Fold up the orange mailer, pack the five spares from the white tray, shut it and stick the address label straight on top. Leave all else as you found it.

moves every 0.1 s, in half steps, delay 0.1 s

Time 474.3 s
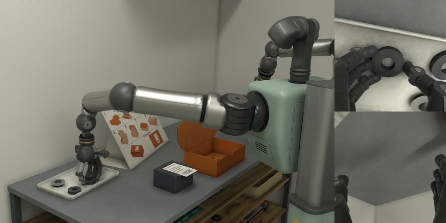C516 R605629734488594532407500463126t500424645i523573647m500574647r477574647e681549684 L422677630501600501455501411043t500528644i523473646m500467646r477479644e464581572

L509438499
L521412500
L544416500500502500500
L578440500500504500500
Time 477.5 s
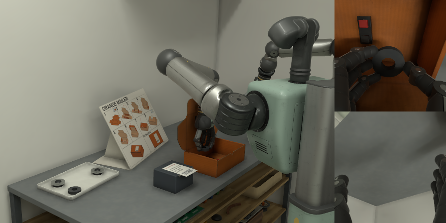C516 R606629735487594532407500463126t500424645i523573647m500574647r477574647e681549684 L540660681500600499440500420043t500528644i523473646m500467647r477479645e500560624

hold
hold
hold
L497498495
hold
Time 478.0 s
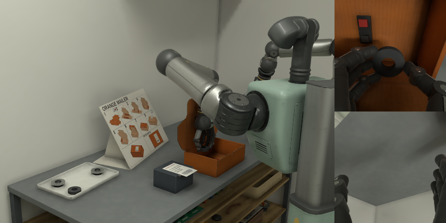C516 R605629735487594532407500463126t500424645i523573647m500574647r477574647e681549684 L540660681500600500440500420043t500528644i523473646m500467647r477479645e500560624

hold
L499498497
hold
L499500497
L499516496
L499534496
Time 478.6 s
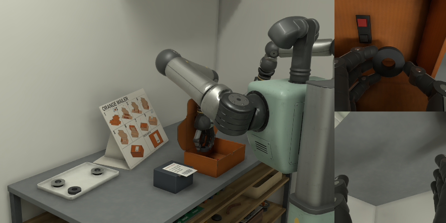C516 R605629735487594532407500463126t500424645i523573647m500574647r477574647e681549684 L539660680500600500440500420043t500528644i523473646m500467647r477479645e500560623

L499548496
L499552497
L499548497
L499538497t500486497i500508498m500516497r500501500
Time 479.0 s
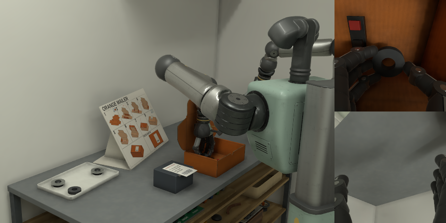C516 R605629735487594532407500463126t500424645i523573647m500574647r477574647e681549684 L539670680500600500440500420043t500528644i523473646m500467647r477479645e499566626

L501522496t500495499i500503499m500506499
L501508496t500500499i500499500m500499500r500499500
L499502497t500500499
L499502497t500500499i500499500m500499500r500499500
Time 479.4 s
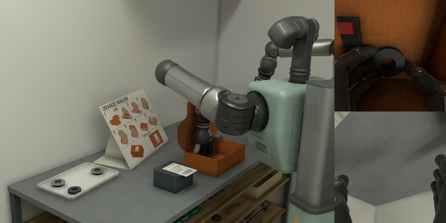C516 R605629734487594532407500463126t500424645i523573647m500574647r477574647e681549684 L539676680500600500440500420045t500530645i523473646m500466647r477479645e499570627

Lt500501500i500499500m500499500r500498500
Lt500502500i500497500m500498500r500497500
Lt500507501i500493500m500494500r500491501
Lm500495500r500489501
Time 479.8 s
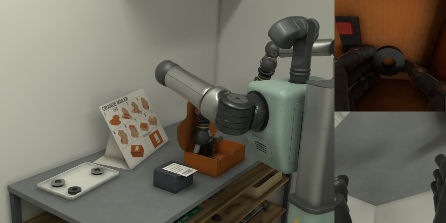C516 R605629735487594532407500463126t500424645i523573647m500574647r477574647e681549684 L539676680500600500440500420048t500531644i523471646m500464647r477477645e499570627

Lm500497500r500490501
L499496497m500501500
L499476497m500502500e505482497
L501450498m500503500r500498500
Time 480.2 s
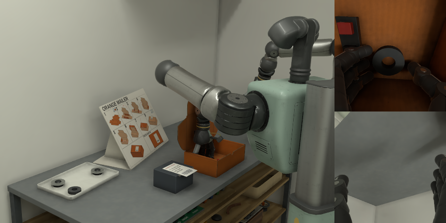C516 R605629734487594532407500463126t500424645i523573647m500574647r477574647e681549684 L539676680500600500440500420058t500537645i523465646m500460647r477466646e499570627

L500424494m500503500
L499412485t500502500i500498500m500501500r500497500
L491424457t500506500i500494500m500496500r500494500
L484448426t500507500i500493500m500494500r500493501e460464447
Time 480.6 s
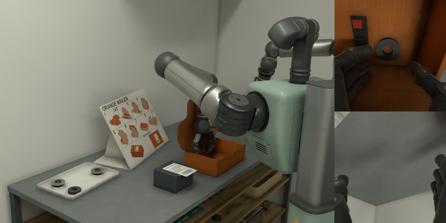C516 R606629735487594532407500463126t500424645i523573647m500574647r477574647e681550683 L539661679500600500440500420056t500537645i523464646m500463647r477464646e498561623

L478468407e451474438
L473480401r500497500e448486435
L465486400e446494428
L457486406e447500422
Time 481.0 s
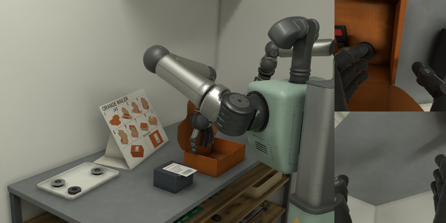C516 R605629734487594532407500463126t500424645i523573647m500574647r477574647e681549684 L535653661500600501440500420068t500543645i523458646m500458647r477458647e488555609

L449486412e450502414
L440488418e454504409
L430490425498502499500e455512404
L423492433498504499500e460520403
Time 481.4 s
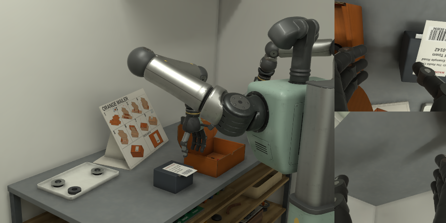C516 R605629734487594532407500463126t500424645i523573647m500574647r477574647e681550684 L523650641500600501440501420069t500544645i523458646m500457647r477457646e476555589

L414496447500506500500e469524408
L408502460499508502500
L404506473501510503500
L401508483501512503500
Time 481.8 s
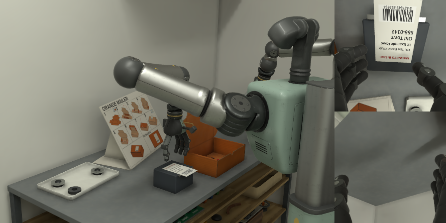C516 R605629734488594532407500463126t500424645i523573647m500574647r477574647e681549684 L504650630500600501437501423069t500544645i523458646m500457647r477457646e468561567

L399510486501512504500
L401510489501512504500e495520465
L402510490501514503500e497516472
L401510489501514503500e497516476
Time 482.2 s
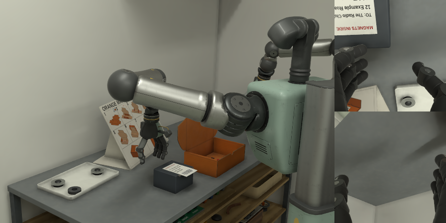C516 R605629734488594532407500463126t500424645i523573647m500574647r477574647e681550684 L481652627499600503430501429069t500544645i523458646m500457647r477457646e466568555

L399510488503514505500e499514485
L401510489503514505500
L401510489501512503500
L401510489501512503500
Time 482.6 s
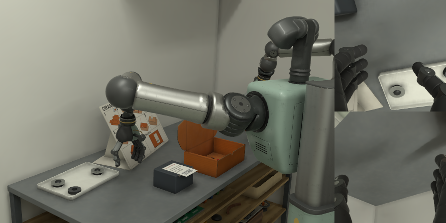C516 R605629734488594532407500463126t500424645i523573647m500574647r477574647e681549684 L459655625498600504422501437069t500544645i523458646m500457647r477457646e465572550

L401508489503514505500
L401510489503514505500e499498516
L401508489503512503500e499492529
L400506491503512503500
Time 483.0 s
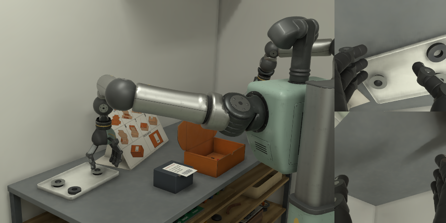C516 R605629734488594532407500463126t500424645i523573647m500574647r477574647e681549684 L436657623498600506417501445069t500544645i523458646m500457647r477457646e465573551

L401508489503514505500
L401508489501514504500
L402506490501512503500e500522571
L410506492503512503500
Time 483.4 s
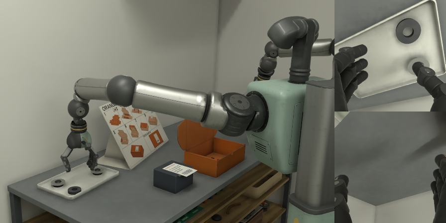C516 R605629734488594532407500463126t500424645i523573647m500574647r477574647e681549684 L413660620497600508412501453069t500544645i523458646m500457647r477457646e465572561

L429508492501510503500
L451500495501506504500
L476496496
L494494498501502503500
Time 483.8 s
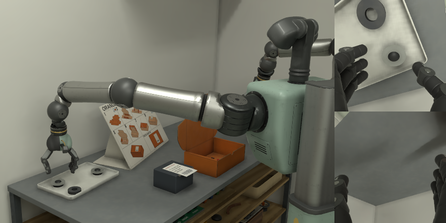C516 R605629734488594532407500463126t500424645i523573647m500574647r477574647e681549684 L397662619497600509408501460069t500544645i523458646m500457647r477457646e466578578

hold
hold
hold
hold
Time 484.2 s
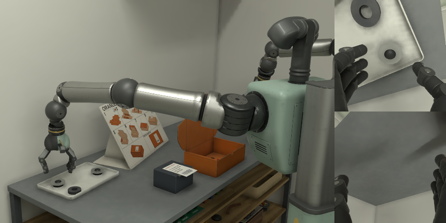C516 R605629734488594532407500463126t500424645i523573647m500574647r477574647e681549684 L396662619496599510408500461069t500544645i523458646m500457647r477457646e466579579

L507498498
L509496499
hold
hold
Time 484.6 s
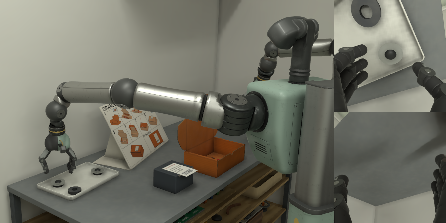C516 R605629734488594532407500463126t500424645i523573647m500574647r477574647e681549684 L396662619496599510408500461069t500544645i523458646m500457647r477457646e466578578

hold
L500516506
L494536513
L493550515
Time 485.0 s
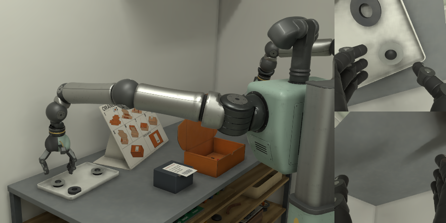C516 R605629734488594532407500463126t500424645i523573647m500574647r477574647e681549684 L396664620496599510408500461069t500544645i523458646m500457647r477457646e466579579

L496552511
L501548504
L503538499
L503518499
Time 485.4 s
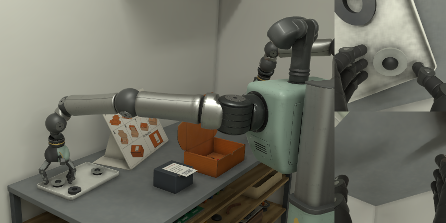C516 R605629734488594532407500463126t500424645i523573647m500574647r477574647e681549684 L394676623496599509408500461069t500544645i523458646m500457647r477457646e468589587

hold
L503504499t500497500i500503501m500503500r500504500
Lt500493500i500507501m500507500r500507500
Lt500490500i500510501m500510500r500510500
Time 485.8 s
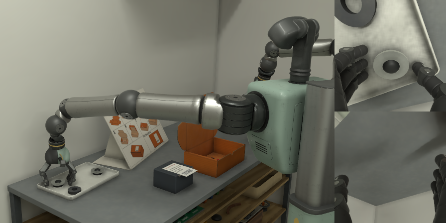C516 R605629734488594532407500463126t500424645i523573647m500574647r477574647e681549684 L395677623497599510408501461066t500543645i523459646m500459647r477459646e468590587

Lt500488500i500512501m500511500r500511500
Lt500493500i500512501m500510500r500511500
Lt500503500i500511500m500501500r500505500
Li500505500r500504500
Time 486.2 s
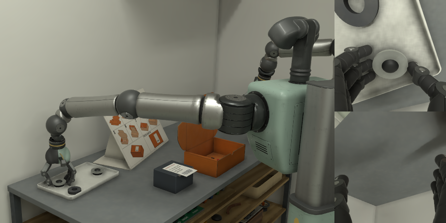C516 R605629734488594532407500463126t500424645i523573647m500574647r477574647e681549684 L395676623497599510408502461050t500535645i523465647m500467647r477471647e468590588

Li500505500m500500499
Li500505500
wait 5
Lt500495499i500502500m500502500r500502500
Lt500486497i500506499m500506499r500506498
Lt500478495i500511498m500511498r500510497
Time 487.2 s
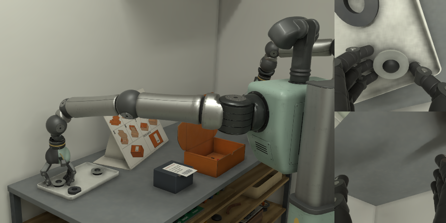C516 R605629734488594532407500463126t500424645i523573647m500574647r477574647e681549684 L395677623497599510408501461053t500538645i523467646m500467646r477474646e468590588

Lt500480495i500512498m500512498r500510497
Lt500480495i500510499m500517497r500511498
Li500507500m500518497r500512498
Lr500511498
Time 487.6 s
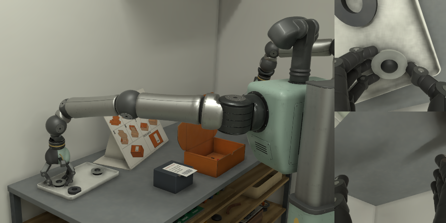C516 R605629734488594532407500463126t500424645i523573647m500574647r477574647e681549684 L395677623497599510408501461048t500532644i523473645m500466646r477477645e468590587

hold
hold
L499480496
L501454496
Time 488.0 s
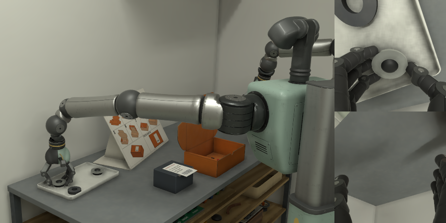C516 R605629734488594532407500463126t500424645i523573647m500574647r477574647e681549684 L395677623497599510408501461047t500532644i523474645m500467647r477478646e468590587

L511424499499498502500t500482495i500505499m500516496r500509497
L528412498500496500500
L552432500501494498500t500483496m500516497r500508498
L573462501499492497500
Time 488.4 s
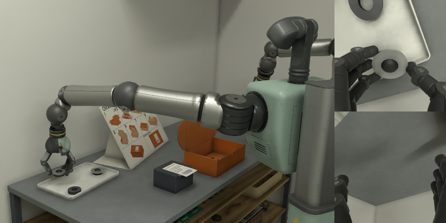C516 R605629734488594532407500463126t500424645i523573647m500574647r477574647e681549684 L396663623496599510409500459047t500532644i523474646m500467647r477479646e467580582

L585476504498490499500
L596484508498488499500
L604488508497488497500
L609488508497488497500
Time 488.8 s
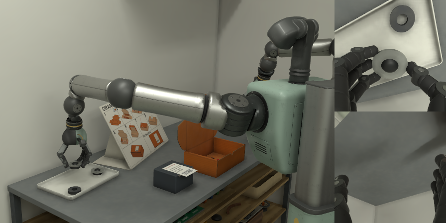C516 R605629734488594532407500463126t500424645i523573647m500574647r477574647e681549684 L414657624495600508412500452047t500533644i523474646m500467647r477478646e464575562

L607490507499488497500
L605490507499488496500e502496475
L605490507497486495500e503484490
L609490508497486495500e503482497
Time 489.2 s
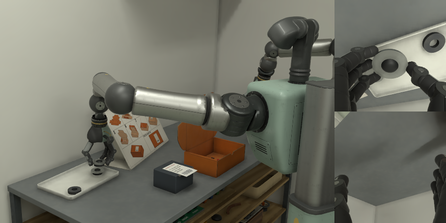C516 R605629734488594532407500463126t500424645i523573647m500574647r477574647e681549684 L437655625496600506417500444047t500533644i523474646m500467647r477479646e464576552

L607490507499488497500e503484503
L607488507499488497500e503482505
L605488507497488497500e502482520
L605488507497486495500e503474522
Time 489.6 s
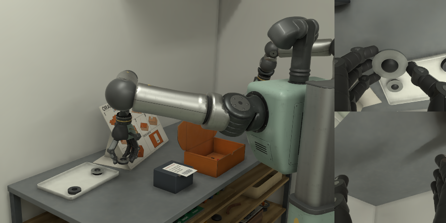C516 R605629734488594532407500463126t500424645i523573647m500574647r477574647e681549684 L460653627496600505423500436047t500533644i523474646m500467647r477479646e465573551

L605490507497486495500e507466532
L607490507497488497500e506470540
L605490507499488497500e507474542
L605488507499486497500e510468547
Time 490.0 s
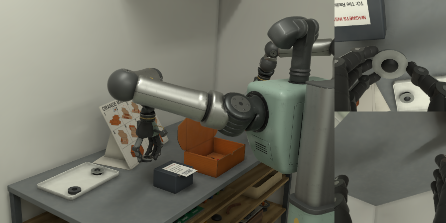C516 R605629734488594532407500463126t500424645i523573647m500574647r477574647e681549684 L483651628498600502430500429047t500533644i523474646m500467647r477479646e466567557

L602488510499488496500e518454554
L603492514499490496500t500484496i500504499e523452564
L603496521499490497500e527462580
L600500528499492497500e530472590
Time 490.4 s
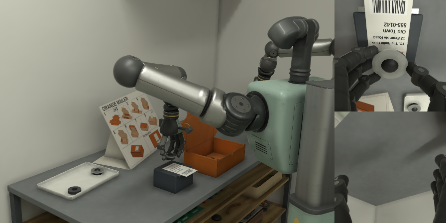C516 R605629734488594532407500463126t500424645i523573647m500574647r477574647e681549684 L505649630499600501437500423047t500533644i523474646m500467647r477479646e470557569

L595504537499494497500e536480596
L593510545e543486600
L589512550e550492600
L585514557e555498598
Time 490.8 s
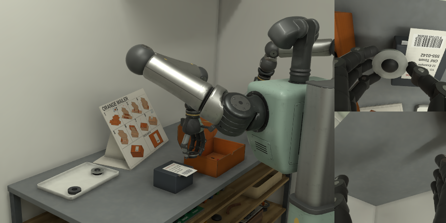C516 R605629734488594532407500463126t500424645i523573647m500574647r477574647e681549684 L527651638499600500440499420047t500533644i523474646m500467647r477479646e478552590

L578516563e558504592
L572518571e560510587
L562520575e561516578
L553522578e559518570
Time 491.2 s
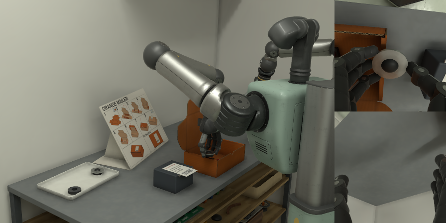C516 R605629734488594532407500463126t500424645i523573647m500574647r477574647e681549684 L544655652500600499440499420047t500533644i523474646m500467647r477479646e491552611

L541518568
L530512550
L518508529
L507502511
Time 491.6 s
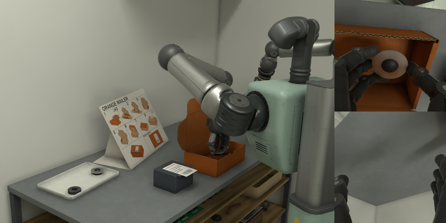C516 R606629735487594532407500463126t500424645i523573647m500574647r477574647e681549684 L554659667500600499440499420047t500533644i523474646m500467647r477479646e503556623

hold
L499498497502500501500
L499498497
L496508499
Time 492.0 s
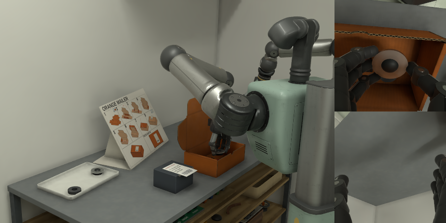C516 R605629734487594532407500463126t500424645i523573647m500574647r477574647e681549684 L555660669500600500440500420047t500533644i523474646m500467647r477479646e504556625

L494526500
L492544499
L494552498
L496550499
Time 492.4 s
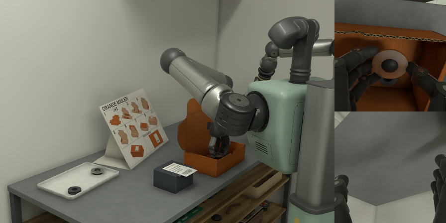C516 R606629734487594532407500463126t500424645i523573647m500574647r477574647e681549684 L554665669500600500440500420047t500533644i523474646m500467647r477479646e504560626

L499542497e505524512
L499530496t500492499i500502500m500508499r500504499
L499514497t500499500i500501500m500501500r500501500
Lt500501500i500499500m500499500r500499500
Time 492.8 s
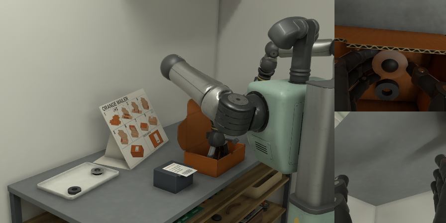C516 R605629735487594532407500463126t500424645i523573647m500574647r477574647e681549684 L554675670500600500440500420048t500533644i523474646m500467647r477478646e504566629

L499500497
L499500497t500500499i500498500m500499500r500499500
Lt500501500m500499500r500499500
Lt500504500i500494500m500495500r500495500
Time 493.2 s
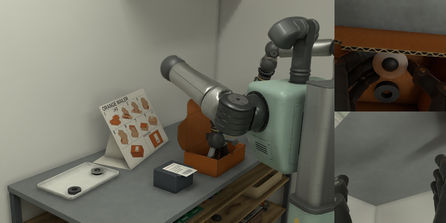C516 R605629734487594532407500463126t500424645i523573647m500574647r477574647e681549684 L554676669500600500440500420052t500535645i523472646m500465647r477477647e504566629

Lt500509500i500490500m500493500r500488500
Lt500507500r500486500
Lt500504500m500498500r500489500
Lt500500501m500501500
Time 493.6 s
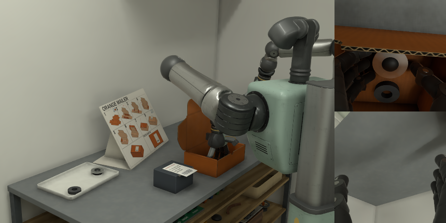C516 R605629735487594532407500463126t500424645i523573647m500574647r477574647e681549684 L554676670500600500440500420063t500541645i523464646m500460647r477467647e504566629

L497500495
Lt500499500
L497500497
hold
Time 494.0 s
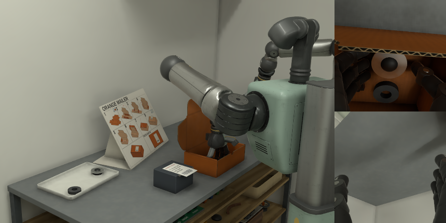C516 R605629735487594532407500463126t500424645i523573647m500574647r477574647e681549684 L554676669500600500440500420063t500541645i523462646m500460647r477462647e504566629

hold
L499474497
L499446497
L498420493
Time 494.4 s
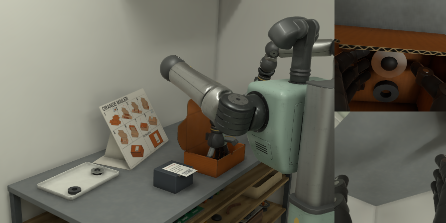C516 R605629735487594532407500463126t500424645i523573647m500574647r477574647e681550684 L554674669500600500440500420062t500541645i523462646m500460647r477461647e504565628

L492410485t500501500i500498501m500499500r500499500e490442467
L476424458
L459448430i500499500
L445470415r500499500
